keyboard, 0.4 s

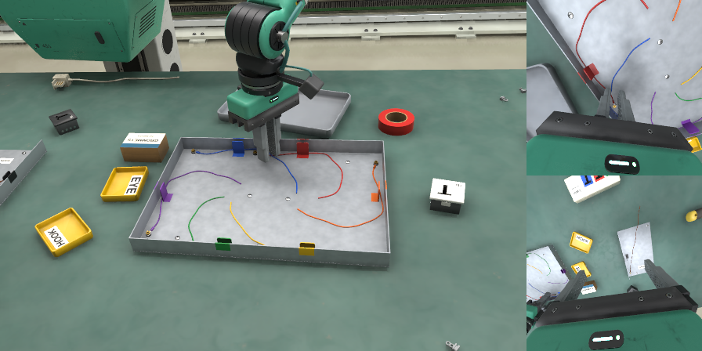R -450 271 576, 0 100 0, -97 0 25, 110. L -31 471 671, 0 100 0, -74 0 -68, 14. Camera 490, -5 61 79, 100 8 0

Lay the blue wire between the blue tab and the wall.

L> a2 r33 s3
